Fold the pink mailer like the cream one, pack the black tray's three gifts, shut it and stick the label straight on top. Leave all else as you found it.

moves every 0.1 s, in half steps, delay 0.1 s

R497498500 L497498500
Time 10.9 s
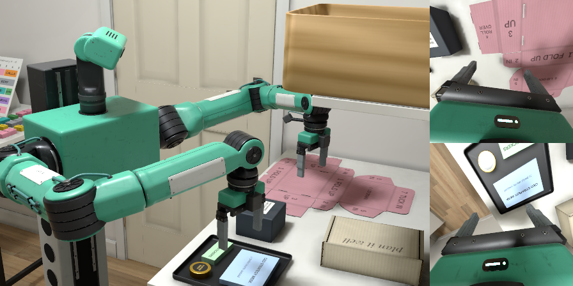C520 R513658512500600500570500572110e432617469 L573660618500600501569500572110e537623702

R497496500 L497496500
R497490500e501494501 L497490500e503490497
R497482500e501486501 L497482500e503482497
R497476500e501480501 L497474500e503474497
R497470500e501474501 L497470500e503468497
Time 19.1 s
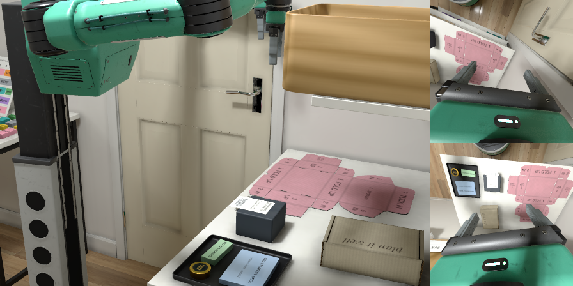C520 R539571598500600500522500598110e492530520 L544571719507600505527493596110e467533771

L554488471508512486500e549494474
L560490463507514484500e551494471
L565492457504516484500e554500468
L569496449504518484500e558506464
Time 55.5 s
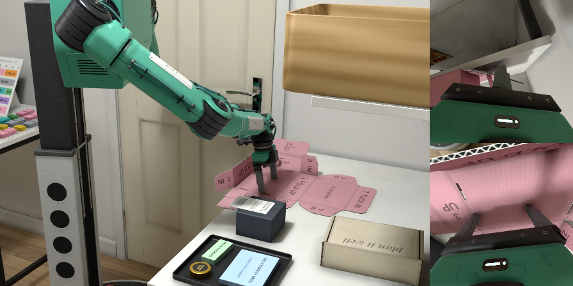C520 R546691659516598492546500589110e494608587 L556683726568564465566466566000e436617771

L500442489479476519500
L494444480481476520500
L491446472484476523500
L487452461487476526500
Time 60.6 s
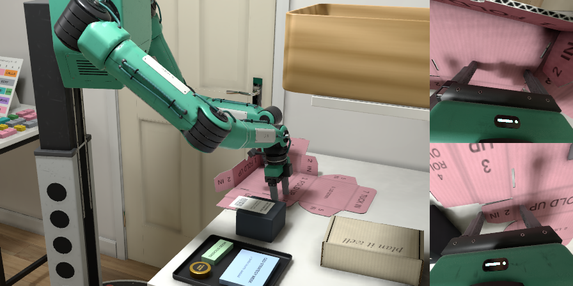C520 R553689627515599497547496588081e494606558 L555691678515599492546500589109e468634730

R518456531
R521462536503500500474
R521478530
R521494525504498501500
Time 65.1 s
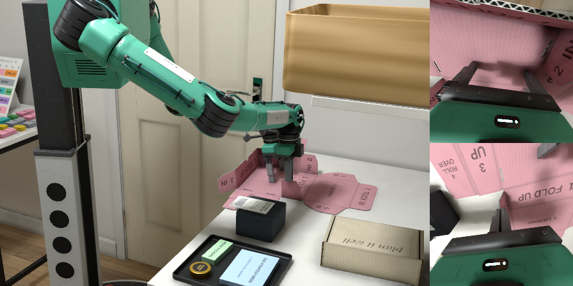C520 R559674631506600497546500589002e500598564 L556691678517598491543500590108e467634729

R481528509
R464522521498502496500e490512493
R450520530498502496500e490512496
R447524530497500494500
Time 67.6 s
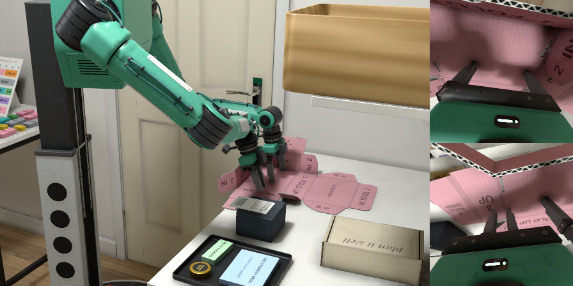C520 R540684641530594486542500591042e496605563 L556691678516598492543500590108e467634729

R548454454508498518510
R559470446509500519500
R565486443509500519500
R558504453508500518500
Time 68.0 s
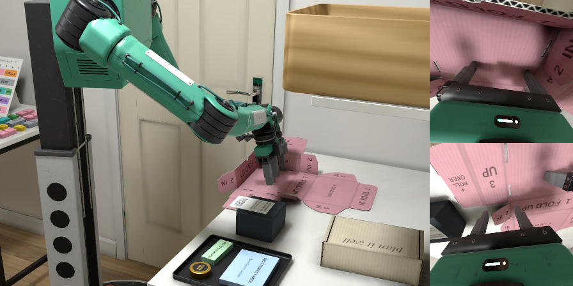C520 R549675632520598492541500591060e498600556 L556691678516598492543500590108e467634729

R547518464505500513500
R529536481503500508500e503502514
R520546494
R513540504501500501500
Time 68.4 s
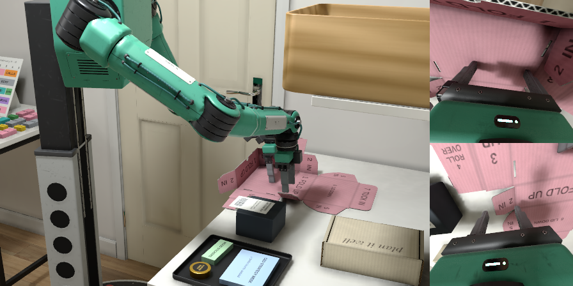C520 R558679624509600496541500591060e499598557 L556691678516598492543500590108e467634729

R508526512501500501494
R512504522
R518486531500500500471
R524480530
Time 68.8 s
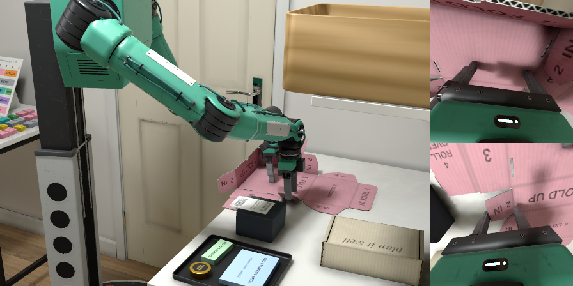C520 R561684626508600497541500591055e499600562 L556691678516598492543500590108e467634729

R525486529
R516492515
hold
R501502499
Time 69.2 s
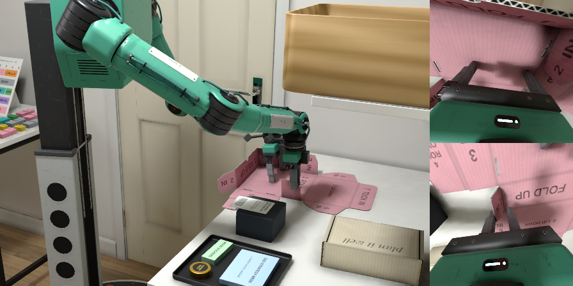C520 R565681632508600497541500591026e501598568 L556691678516598492543500590108e467634729

hold
hold
R503502500500500500492
hold
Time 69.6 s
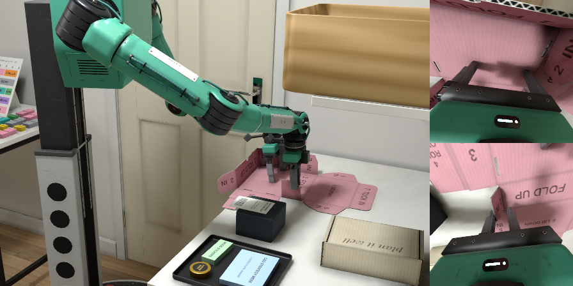C520 R565681632508600497541500591026e501598568 L556691678516598492543500590108e467634729

R500500500500500500492
hold
R503502500500500500495
R503502500
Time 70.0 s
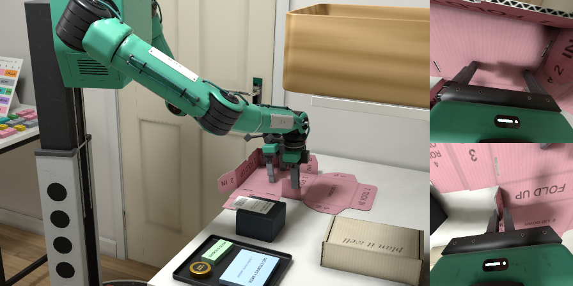C520 R565680632508600497541499591004e501598568 L556691678516598492543500590108e467634729

R501502499500500500497
hold
hold
hold
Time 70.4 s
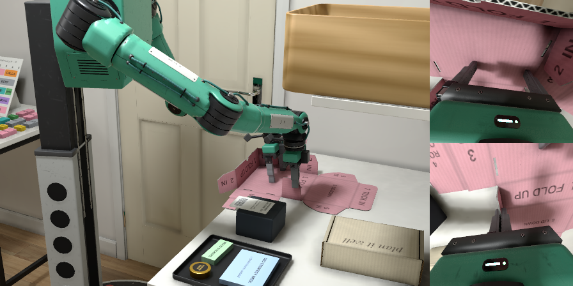C520 R565680632509600497541499591003e501598568 L556691678516598492543500590108e467634729

R485492505
R466482512
R454480517497500500500e501496482
R450484519496498499500
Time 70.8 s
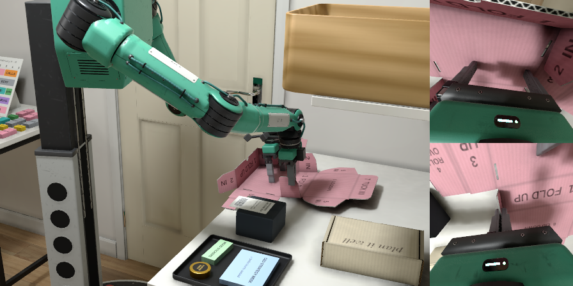C520 R561678633511599497542498591003e500599566 L556691678516598492544500590108e467634729

R450490522494498497500
R450498522494498495500
R450506522493498493500
R451516523493498490500
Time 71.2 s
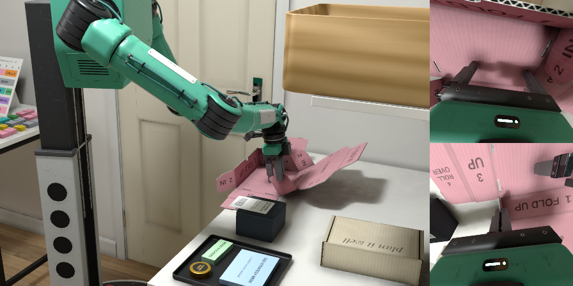C520 R551676638520598493542498591003e499600562 L556691678515598492545500589108e467634730

R453524521493498490500
R454534520493498490500
R461542518493500490500e489520520
R468548514493500490500
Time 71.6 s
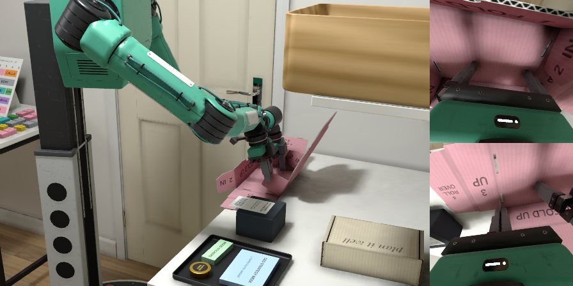C520 R543680641530595488541499591003e497603564 L556691678516598492545500589108e468634730

R483548506496500493500
R497548500497500494500
R510546495
R518546489500500500500
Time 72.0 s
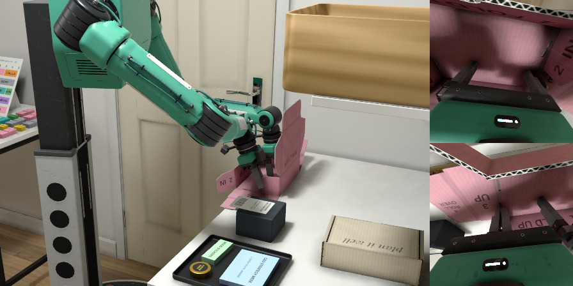C520 R539687643537591483541500591003e495606568 L556691678516598491545500589108e468634729

R519550488
R518546489500498500500
R515538490
hold
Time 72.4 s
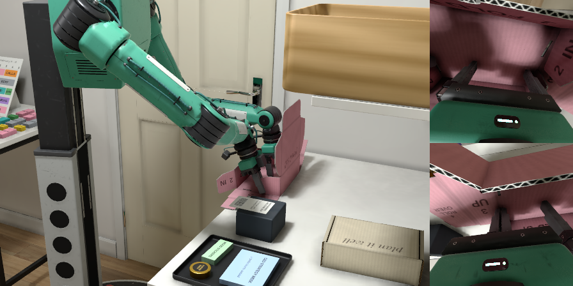C520 R540691643538591483541500591003e494608570 L556691678517598491545500589108e468634729

hold
L490508502503500503482
L490470505503496503460
L496426507500496497460
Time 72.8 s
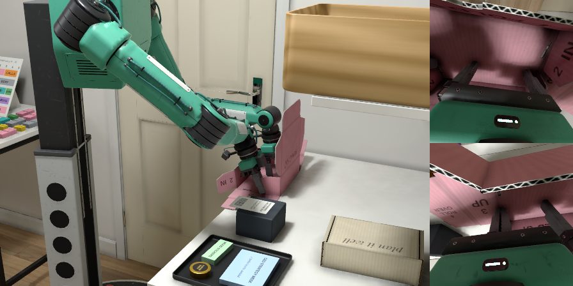C520 R541691643537591483541500591003e494608570 L554689678515599492543500590084e467635730

L499400513497498492460
L501406520495498490460
L508420527495500487460
L517444543497500489474
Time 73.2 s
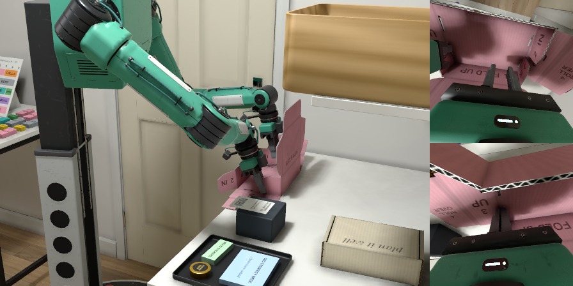C520 R541691643538591483541500591003e494608570 L555668683523597490542499591006e465632737

L528466561500500489500
L538484577502502489500
L543498586504502490500
L546502592504500490500
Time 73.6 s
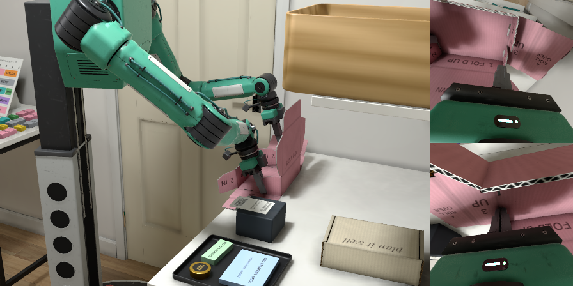C520 R541691643538591483541500591003e494608570 L561663696530595490543496590000e465629745

L546502592504500490500
L548502592504500490500
L547504590504500490500
L540504581504500490500
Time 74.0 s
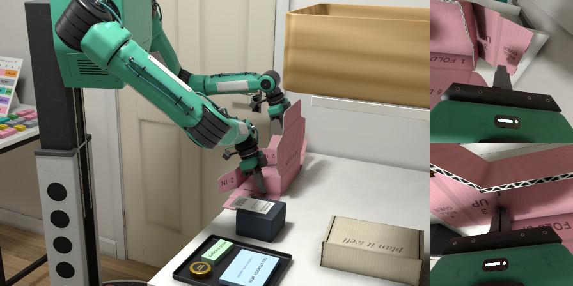C520 R541691643538591483541500591003e494608570 L572664720538592493542490590000e465623755

L532510565503500491500
L523528540503500494500
L515544519501500496500
L507546504
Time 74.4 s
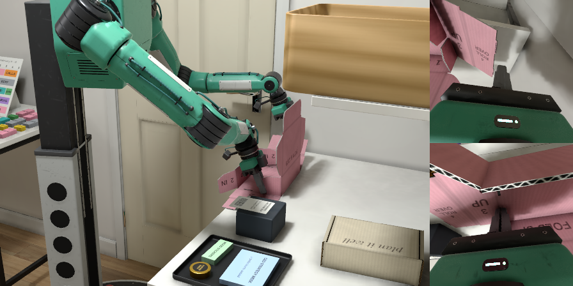C520 R541691643538591483541500591003e494608570 L577668730542590494542487590000e464621758

L501538496500500497500
L497514483497500497500
L491490472493500502516
L487462458486500503500
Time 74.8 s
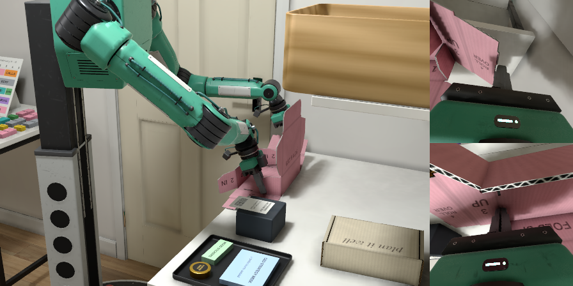C520 R541691643538591483541500591003e494608570 L576673727544590491542488590000e463623756

L485446445480502504540
L483452430482502502536
L486460427489500500500e499516477
L486476424
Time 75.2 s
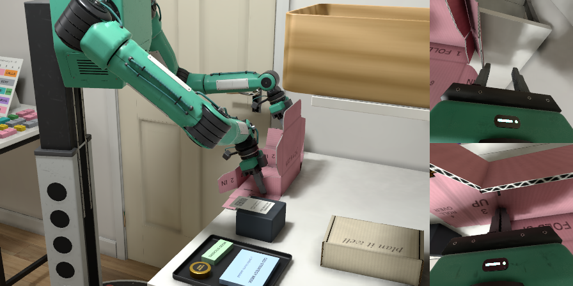C520 R541691643538591483541500591003e494608570 L573662717543588481542499591049e462624756

L485490423
L486510427
L492526432
L491540442500500500503
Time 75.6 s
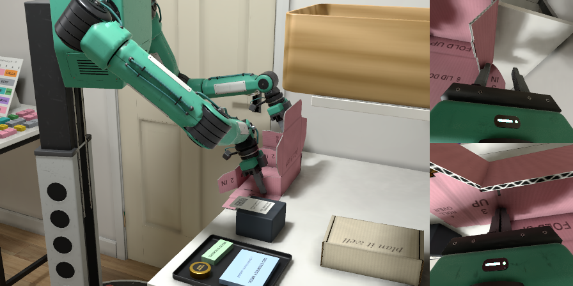C520 R541691643538591483541500591003e494608570 L570662699543588481542500591049e463629747

L488550451500500500505
L487558461500500503500
L489560468
L492564479502500504500
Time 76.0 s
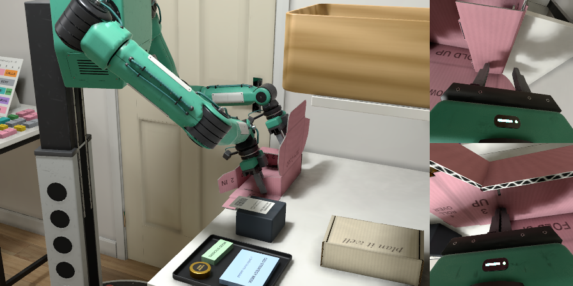C520 R541691643537591483541500591003e494608570 L567672692542589481542500591053e461632742

L495566490503500506496
L500564500
L503558506
L503542511501500501497
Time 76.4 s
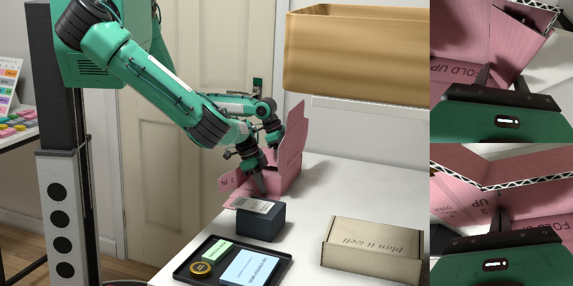C520 R541691643538591483541500591002e494608570 L567684689540589480542501591051e461634738

L505532515503500500475
L505528515
L505522515506500497490
L505518518504500496490
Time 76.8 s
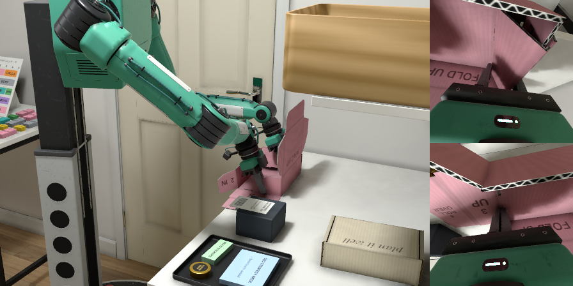C520 R541691643538591483541500591002e494608570 L567686690541589480543500590041e460634738

L506514522504498493490
L506512522504498493490
L508510521504498493490
L509506519507498493490
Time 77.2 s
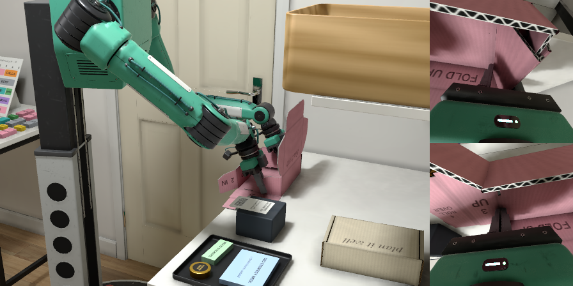C520 R542691643538591484541500591002e494608570 L567687691545587478543500590034e458634739

L509506519507498493490
L508504518505498494490
L509504517507498496490
L508502515507498496490
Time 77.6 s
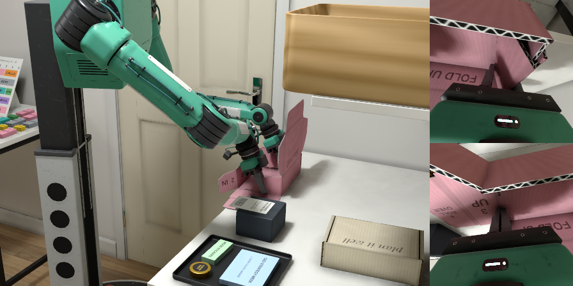C520 R542691643538591484541500591002e494608570 L568688692547586478543499590030e457634740

L508502515506498497490
L508502515506498497490
L508502515507498496490
hold
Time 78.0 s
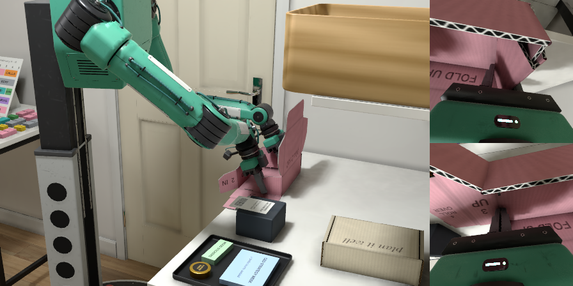C520 R542691643538591484541499591002e494608570 L568687692546586478543500590030e457634740

hold
hold
L506502511506498497490
L506502511507498498490
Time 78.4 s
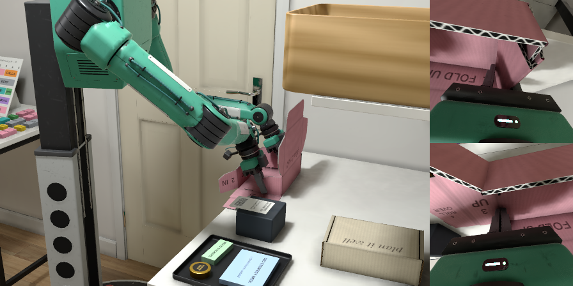C520 R542691643538591484541500591002e494608570 L568687693547586478543500590024e457634740

L505502510506498497490
L505502510506498497490
L503502508506500497490
L504502507506500497490
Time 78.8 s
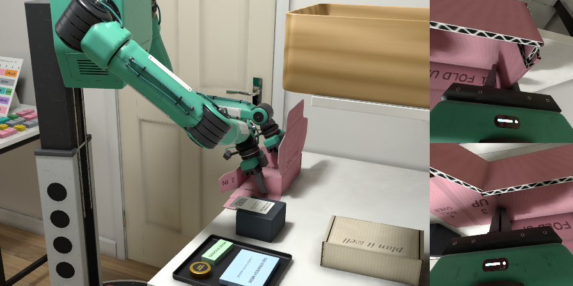C520 R542691643538591484541500591002e494608570 L568687693547586479542499591019e457634740

R502532489 L502502504506500497491
L502502504506498497491
L503502503504498498492
L500502500504500498493
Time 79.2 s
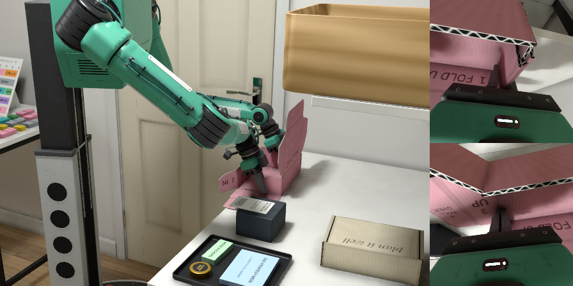C520 R542691643538591484541500591002e494608570 L569688694547586480542498591012e457634740

L500502500504500498494
L500502497504500498495
L500502497504500498495
L500502497504500498495
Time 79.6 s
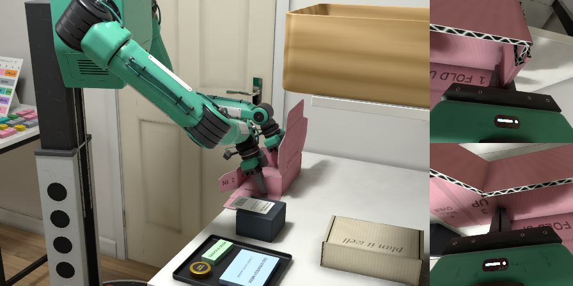C520 R542691643538591484541500591002e494608570 L569687694547586480542498591009e457634741

hold
hold
L500502497501500496508
L500502500500500494500
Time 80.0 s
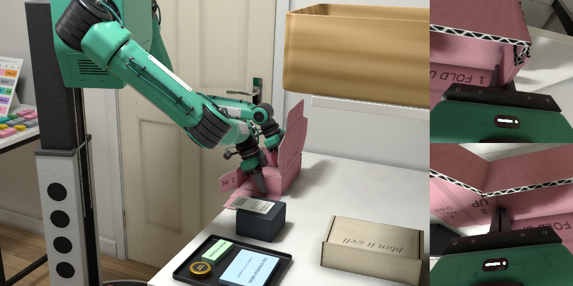C520 R542691643538591484541500591002e494608570 L569687694548585479542498591010e457634741

L501500501498500493500
L501500501497500492500
hold
L501500501
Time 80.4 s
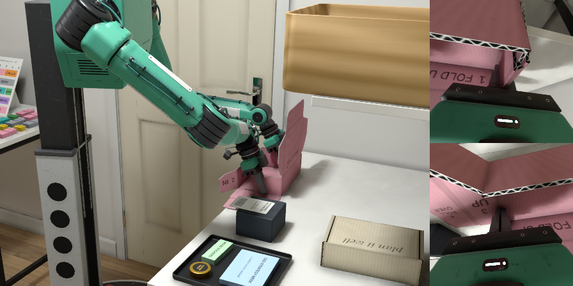C520 R542691643538591484540500591002e494608570 L569687694550584478542499591010e456634741

hold
hold
L501512501
L500524503
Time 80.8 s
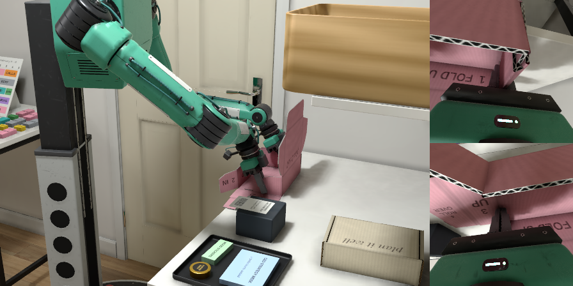C520 R542691643538591484540500591002e494608570 L569687694550584478542499591010e456634741

L500534503
L500544503
L502544504
hold
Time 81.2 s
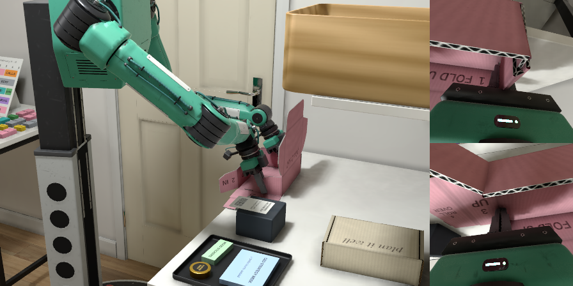C520 R542691643538591484540499591002e494608570 L569688694550584478542498591010e457634741

hold
hold
hold
hold
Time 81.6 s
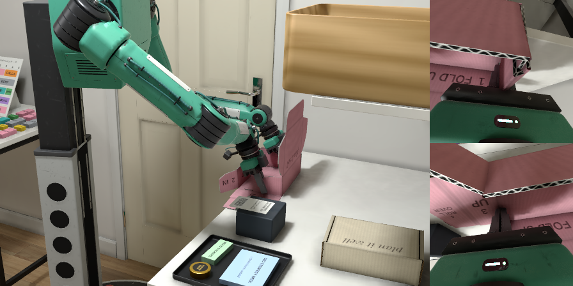C520 R542691643538591484540499591002e494608570 L569689695549584479542498591009e457634741

L501550501
L501558501
L501560501
hold
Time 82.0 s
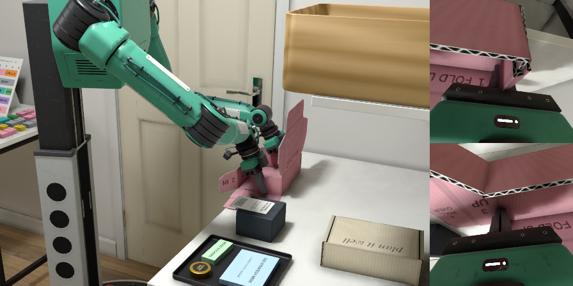C520 R542691643538591484540499591002e494608570 L569689695549585479542498591010e457634740

hold
hold
L507506501500500500500
hold
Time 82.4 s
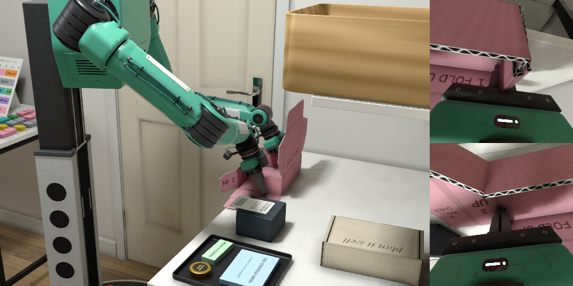C520 R542691643538591484541499591002e494608570 L568689695546586480542499591010e458634741

hold
hold
hold
L501502499500500500500
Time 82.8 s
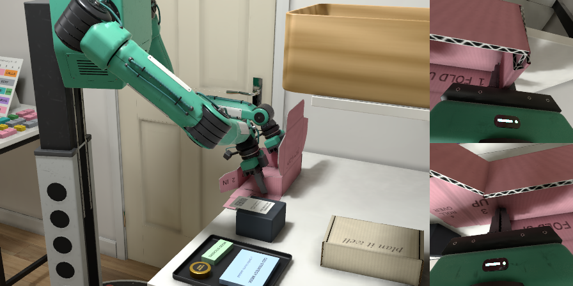C520 R542691643538591484541499591002e494608570 L569689694547586479542499591009e458634741

hold
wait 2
L501500499500500500500
hold
hold
